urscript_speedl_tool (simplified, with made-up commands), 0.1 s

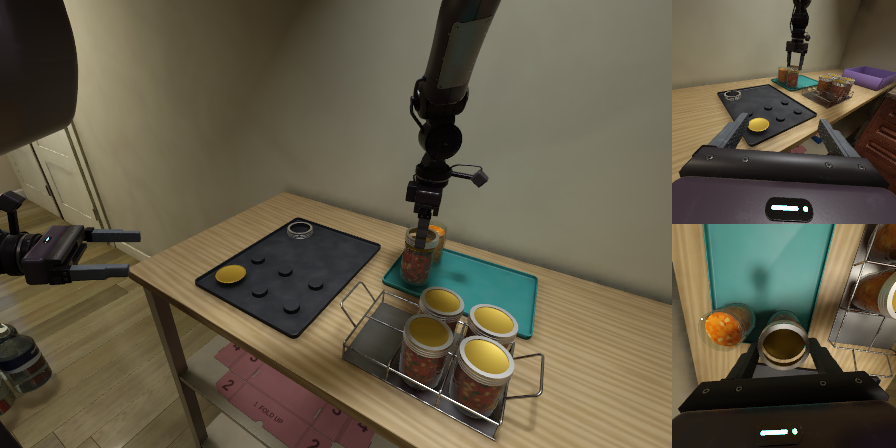R 198 350 606, 0 100 0, -32 0 -95, 70. L -356 321 467, 93 18 33, 33 0 -94, 100. Base. Camera 476, 1 48 88, 100 -3 0

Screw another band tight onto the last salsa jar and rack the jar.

right: speedl(in_tool([-0.006, 0.000, 0.033, 0.00, 0.00, 0.00]), a=5)
right: rq_move(107)
left: speedl(in_tool([0.000, 0.000, 0.000, 0.00, 0.00, 0.00]), a=5)
left: rq_move(23)
set_base([0.000, 0.000, 0.00])
